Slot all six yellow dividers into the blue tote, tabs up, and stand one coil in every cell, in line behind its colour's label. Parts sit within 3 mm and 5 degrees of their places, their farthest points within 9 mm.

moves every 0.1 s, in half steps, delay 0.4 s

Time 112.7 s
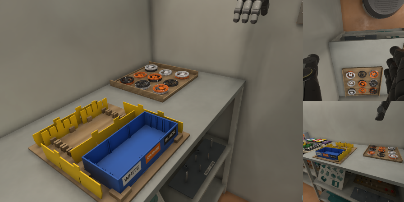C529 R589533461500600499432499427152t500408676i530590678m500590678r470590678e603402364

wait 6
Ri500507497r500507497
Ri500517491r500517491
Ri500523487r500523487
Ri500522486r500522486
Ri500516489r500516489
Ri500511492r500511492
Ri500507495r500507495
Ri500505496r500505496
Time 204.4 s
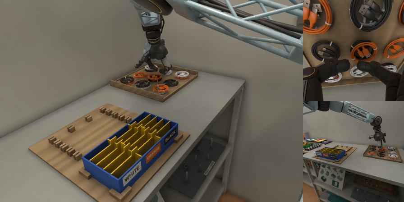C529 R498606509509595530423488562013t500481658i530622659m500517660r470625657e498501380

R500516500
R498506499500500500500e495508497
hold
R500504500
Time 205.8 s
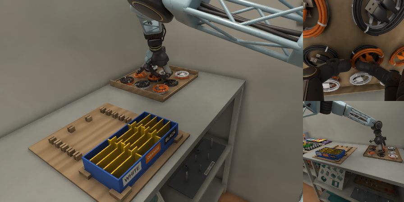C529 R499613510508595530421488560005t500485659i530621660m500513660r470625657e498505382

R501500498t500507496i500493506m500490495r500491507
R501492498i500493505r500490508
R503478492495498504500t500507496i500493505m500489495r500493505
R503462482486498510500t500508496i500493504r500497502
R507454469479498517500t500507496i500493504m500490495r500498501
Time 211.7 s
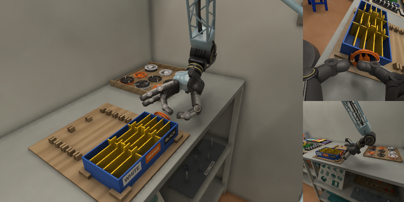C529 R508604405456560433410473535013t500480658i530622660m500516660r470622659e526466386

R487480498528470509500e499466453
R486482500528470509500
R485482497527470507500
R485482497527468507500
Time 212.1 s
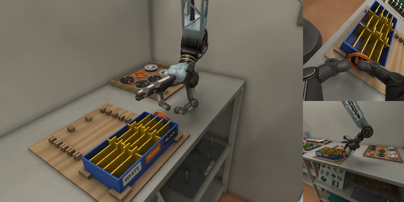C529 R506600405467570437407464509012t500481658i530625657m500516660r470625657e524459378

R485484497527470507500
R485486494529470508500
R485486494529470508500
R487488494527468507500
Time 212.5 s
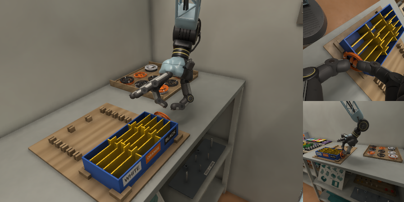C529 R503596405475580445410460481012t500481658i530625657m500516660r470625657e525452369

R487490494527468507500e508472454
R489492495526470508500e509472455
R490492493526470508500
R492494494527470507500
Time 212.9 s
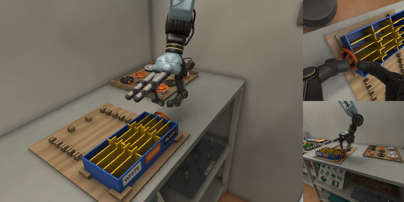C529 R500594404481588457420461455012t500481658i530625657m500516660r470625657e527445360

R493498493525472505500
R495498494520480506500
R498500496512488504500
R498500499506494502500
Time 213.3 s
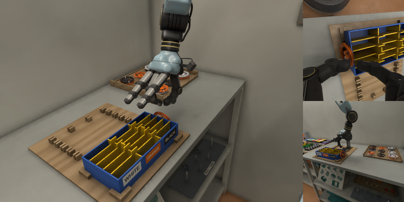C529 R499593404484594470434467432012t500481658i530625657m500516660r470625657e530440352

R498500499
hold
hold
hold
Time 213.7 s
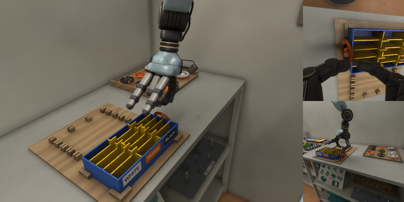C529 R498593403484596478443473423012t500481658i530625657m500516660r470625657e532437348

R498506499504500498500
R498514499509500494500
R498524496511500491500
R498528496511500491500
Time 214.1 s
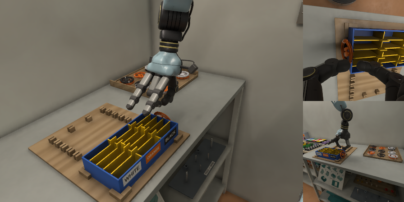C529 R498593403484596478443473422012t500481658i530625657m500516660r470625657e532437348

R499526497509500494500
R502522501
R502516501e486508500
R500510500e488508499
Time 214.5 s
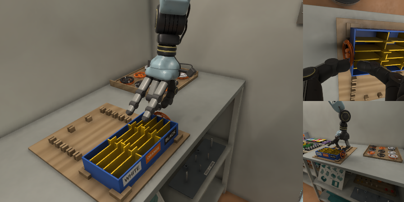C529 R497597403489598484442481421012t500481658i530625657m500516660r470625657e529438345

R498504499e494502498
hold
hold
hold
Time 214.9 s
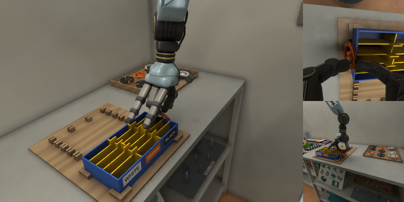C529 R497600403490599486442483421012t500481658i530625657m500516660r470625657e526440345

Rt500502500m500499500
Rt500505500m500495500
hold
Rt500505500m500495500
Rt500499500m500499500
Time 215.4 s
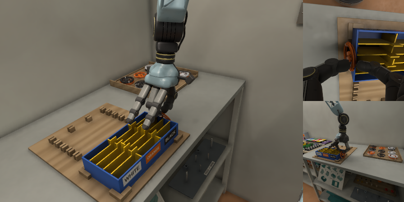C529 R497601403490599486442483421012t500481658i530625657m500516660r470625657e526440345

Rt500501498i500499501m500495497r500499501
Rt500502498i500496503r500496503
R503494502t500503498i500495504m500495497r500495504
R504484505501500498500t500504498i500495504m500494497r500495504
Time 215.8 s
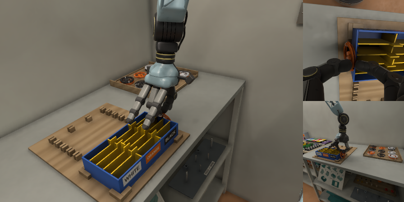C529 R497600403490599486442483421005t500485659i530625657m500514661r470625657e526440345

R507464507i500492506m500494497r500492506
R506446509500502500500t500505498i500492506m500493497r500492506
R505434506500508500500t500505497i500492506r500492506
R501432503500514500500t500506497i500492505m500492496r500492505
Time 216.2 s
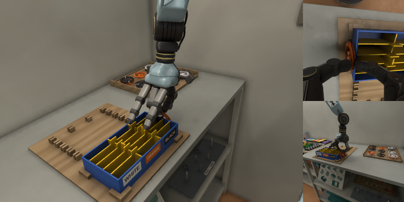C529 R498599403490599486442483420004t500484658i530620661m500512660r470620661e527439345

R493446493500524500500i500492505m500490495r500492505e523476463
R490462490499532502500t500507496i500493504m500489494r500493505e515484464
R483476486499538502500i500492505r500492505
R480478484499540502500t500508496i500492504m500488494
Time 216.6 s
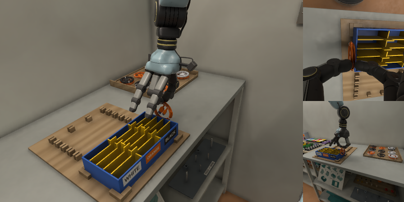C529 R499587404490599487438484423004t500485658i530611668m500512660r470611668e534433340

R475480480499542502500i500493503r500497502
R471482475499540502500i500495502m500488493r500497501
R466484472499540502500i500496502
R463486469501540503500e499494456
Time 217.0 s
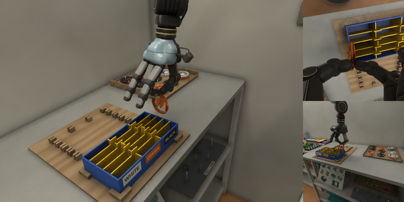C529 R496581402486598490421483441004t500485658i530601673m500512660r470602673e536431333

R461486468501540503500r500497501
R460488467499540502500r500496502
R460490467499540502500
R458492469501540503500
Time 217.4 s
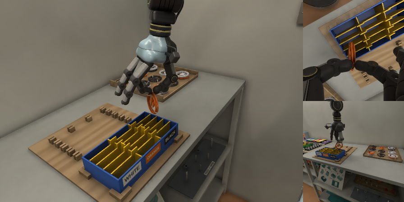C529 R489577397482598495408482467004t500485658i530596676m500512661r470598675e537429325

R460496467501540503500e488506450
R461496468501542503500
R463500469499542502500
R466500472499540502500
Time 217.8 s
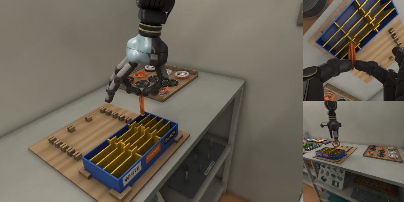C529 R481575390480598500402481494004t500485658i530595676m500512661r470595676e536429316

R470502477499540502500
R475504480501540503500e477520450
R478506482501540503500
R483510486501540503500
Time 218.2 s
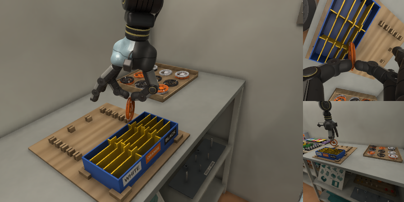C529 R473575384480598505405480523004t500485658i530595676m500512661r470595677e533431306

R489516492499532502500
R495524494499524502500
R497528498500512500500
R499526497
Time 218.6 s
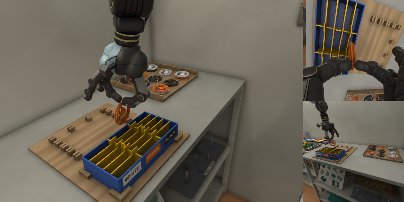C529 R468576381481598511416478549004t500485658i530595676m500512661r470595677e528435297

R500514500
hold
hold
hold
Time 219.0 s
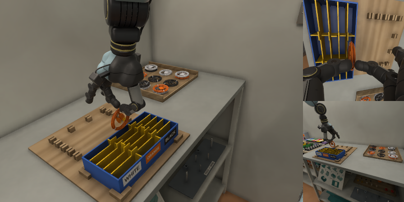C529 R467581380482598513422478558004t500485658i530595676m500512661r470595677e524439295

hold
R495504507498502496500
R489508512493502493500
R488516514493500493500
R490522510496498495500e468524507
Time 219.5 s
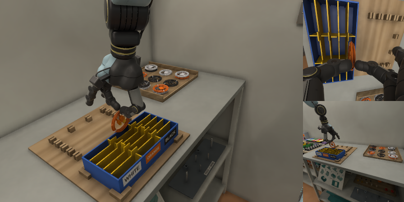C529 R468582380482598513421478558004t500485658i530595676m500512661r470595677e524439295

R498532503
R497540501
R500548500
R502546501
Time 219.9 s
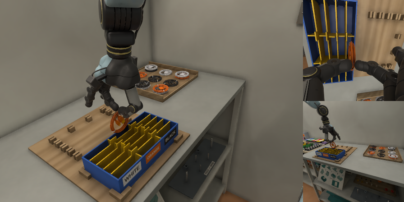C529 R466584382487599510421483559004t500485658i530595676m500512661r470595677e518443296

R501540498
R500532500e480518508
R502522501e485514504
R500514500e491510503
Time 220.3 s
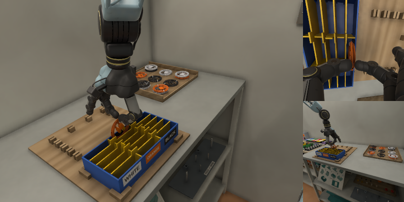C529 R466593382487599509421484559004t500485658i530595676m500512661r470595677e513447299

Re498504503
hold
hold
Rt500504498m500493497
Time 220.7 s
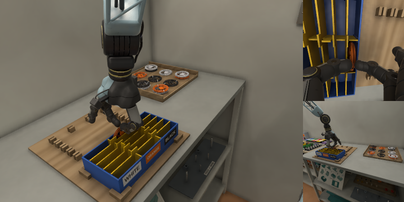C529 R465599382487599509421484559004t500485658i530595676m500512661r470595677e510450300

Rt500500501m500499500
Rt500499500m500501500
hold
Rt500498500m500502500
Rt500498500m500502500
R502498501t500498500
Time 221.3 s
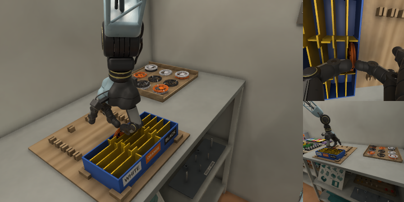C529 R465599382487599509421484559004t500485659i530595676m500513660r470595677e510450300

R502492501
R502480501i500514493r500514493
R499468504500496500500t500500499i500517491r500519490
R499466512503486502500t500498500i500521487m500502500r500518489
R500474524505472503500t500498500i500515490r500512491
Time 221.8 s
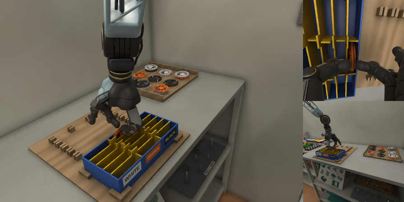C529 R466599382487599509421484559009t500483658i530595676m500515660r470595677e510449300

R499482536507464505500i500513490r500509493
R498486545508462506500i500508493r500511491
R498488552510462507500i500505495e518482559
R498490562510460507500
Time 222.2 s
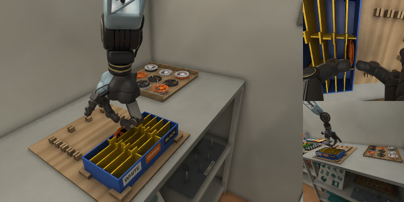C529 R465593384485598510417482553010t500482658i530613666m500516660r470612667e514445303

R496494575508460506500
R496496587508462506500i500501499
R497498595508462506500
R495500601510462507500e502514589
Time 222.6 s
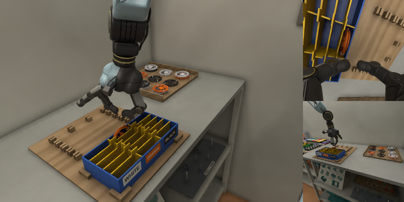C529 R465591393479597511407477528013t500481658i530623658m500517660r470623658e518441315

R493502608510462507500
R493504612508464506500
R495506616508464506500
R495508619509464508500e502536599
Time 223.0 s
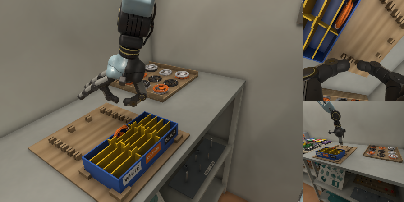C529 R464590411473596509404473499013t500481658i530624657m500517660r470624657e519442333

R494508617509464508500
R493510619508464506500
R493510619508464506500
R494512617510464507500e506560597
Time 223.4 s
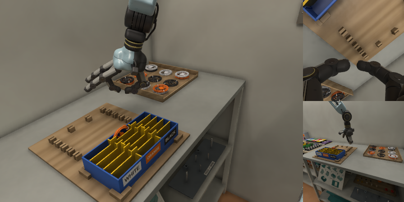C529 R462591433467594507409470473013t500481658i530624657m500517660r470624657e518449352

R492512616509466508500e508564593
R493514615510466507500e509572596
R492516616510464507500e516576596
R493518615510462507500e519586596
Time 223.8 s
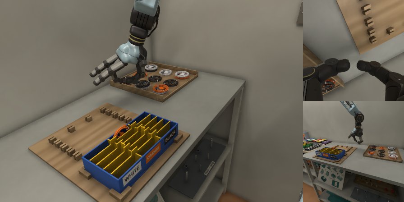C529 R460593457462593502420469449013t500481658i530624657m500517660r470624657e519460371

R491518611509462508500e521596595
R491520604509462508500
R493518595510464507500
R495518581510464507500
